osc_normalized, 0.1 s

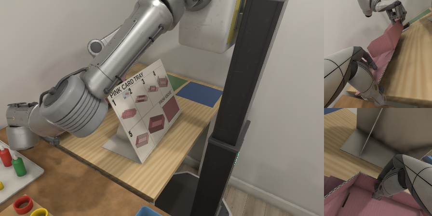R 460 75 89, 11 -4 -99, -99 12 -11, 0, tips 19 44 122, 19 58 123, 7 49 67, -11 47 60. L 492 384 31, 24 -37 -90, -49 75 -44, 30, tips 14 -18 122, 17 -83 124, 7 -47 81, -11 -43 72. Base. Camera -196 785 630, 40 -74 -54, -86 -51 7

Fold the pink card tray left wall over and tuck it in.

[0.000, 0.000, 0.000, 0.000, 0.000, 0.000, 1.00, 0.001, 0.007, -0.002, 0.000, 0.000, 0.000, 0.000, 0.000, 0.000, 0.000, 0.000, 0.000, 0.000, 0.000, 0.000, 0.000, 0.000, 0.000, 0.41, 0.000, 0.000, 0.000, 0.000, 0.000, 0.000, 0.000, 0.000, 0.000, 0.000, 0.000, 0.000, 0.000, 0.000, 0.000]
